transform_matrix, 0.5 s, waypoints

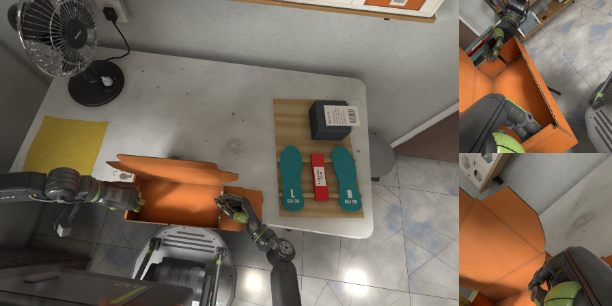R 274 -145 53, -1 100 -10, 100 1 -3, 0, tips 19 61 117, 20 67 124, 6 45 63, -10 43 56, -22 42 51. L 245 115 33, 0 1 -100, -5 100 1, 8, tips 15 -31 124, 24 -54 126, 6 -54 126, -10 -40 61, -22 -39 59. Base. Camera 173 -187 809, 35 4 -94, 14 -99 1
right matrix: 0.025 1.000 -0.013 0.274 0.096 0.010 0.995 -0.145 0.995 -0.026 -0.096 0.053; gripper: 0.000; thumb: 0.019 0.061 0.117; index: 0.020 0.067 0.124; middle: 0.006 0.045 0.063; ring: -0.010 0.043 0.056; little: -0.022 0.042 0.051
left matrix: -0.999 -0.054 -0.001 0.245 -0.054 0.999 0.006 0.115 0.000 0.006 -1.000 0.033; gripper: 0.008; thumb: 0.015 -0.031 0.124; index: 0.024 -0.054 0.126; middle: 0.006 -0.054 0.126; ring: -0.010 -0.040 0.061; little: -0.022 -0.039 0.059
base: 0.000 0.000 0.000

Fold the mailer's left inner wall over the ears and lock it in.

right matrix: 0.062 0.998 -0.015 0.272 0.096 0.009 0.995 -0.144 0.993 -0.063 -0.095 0.043; thumb: 0.017 0.062 0.116; index: 0.017 0.059 0.122; middle: 0.006 0.044 0.063; little: -0.021 0.041 0.051
left matrix: -0.998 -0.057 -0.022 0.243 -0.057 0.998 0.026 0.119 0.021 0.027 -0.999 0.018; gripper: 0.000; thumb: 0.022 -0.079 0.096; index: 0.017 -0.027 0.112; middle: 0.004 -0.032 0.111; ring: -0.011 -0.043 0.057; little: -0.020 -0.040 0.056
base: 0.000 -0.001 0.000
